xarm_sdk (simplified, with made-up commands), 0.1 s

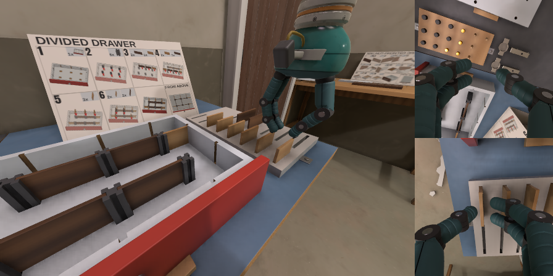R 317 -295 79, 1 0 -100, 99 15 1, 16, tips 0 -17 146, 12 16 147, -12 16 147. L 392 366 234, 0 -1 -100, 91 41 0, 31, tips 0 25 145, 12 -23 147, -12 -23 147. Base. Head -30 30. Camera 186 -46 191, 75 -44 -50, -50 -86 0
right.set_servo_cartesian([316.8, -294.5, 78.6, 179.4, 0.0, 98.9])
right.set_gripper_position(106)
right.move_thumb(0.0, -17.0, 145.7)
right.move_index(11.5, 15.9, 146.5)
right.move_middle(-11.5, 15.7, 146.9)
left.set_servo_cartesian([392.5, 366.1, 234.4, -179.9, 0.4, 114.0])
left.set_gripper_position(207)
left.move_thumb(0.0, 24.6, 145.4)
left.move_index(11.5, -23.3, 146.8)
left.move_middle(-11.5, -23.0, 146.7)
base.move(0.0, 0.0, 0.0)
head.move(-30.3, 30.0)

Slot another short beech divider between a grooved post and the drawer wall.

right.set_servo_cartesian([314.1, -312.8, 65.6, 179.9, 0.2, 99.0])
right.set_gripper_position(105)
right.move_thumb(0.0, -16.8, 145.8)
right.move_index(11.5, 16.4, 146.5)
right.move_middle(-11.5, 15.5, 146.8)
left.set_servo_cartesian([392.6, 366.3, 234.3, -179.9, 0.3, 114.0])
left.set_gripper_position(210)
left.move_thumb(0.0, 25.1, 145.4)
left.move_index(11.5, -24.3, 146.8)
left.move_middle(-11.5, -24.0, 146.6)
base.move(0.1, -0.1, 0.0)
head.move(-30.2, 30.0)
